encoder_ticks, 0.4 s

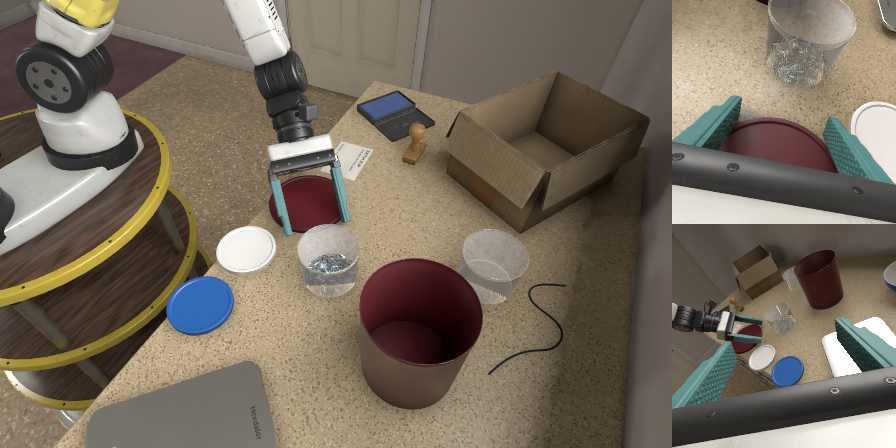R joints 30 3 -7 121 63 76 67, 503 -205 277, 49 78 -38, 77 -59 -22, 110. L joints 30 27 2 128 92 37 26, 585 217 18, 59 -48 -64, -63 -78 0, 92. Camera 904 -178 576, -38 55 -74, 83 56 -2
2390,2077,1964,3428,2770,2916,2810,110,2391,2360,2075,3506,3091,2466,2342,92

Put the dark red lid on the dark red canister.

2390,2077,1964,3427,2770,2915,2810,110,2430,2329,2052,3568,3080,2497,2293,92
